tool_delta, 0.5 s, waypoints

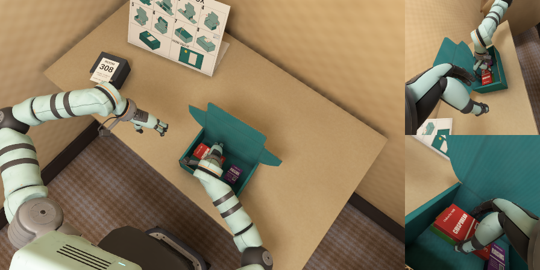R 18 1085 348, -20 97 13, 56 0 83, 65, tips 13 0 104, 18 78 105, 4 78 105. L -167 885 361, 0 100 0, -100 0 8, 53, tips 12 -6 105, 18 -72 106, 3 -73 106. Base. Camera 1144, -1 93 37, 100 1 0

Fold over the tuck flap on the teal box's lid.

R514500443500500500501t500500500i500500500m499501500 L500500500500500500501t500500500i500500500m500500500 B500500500
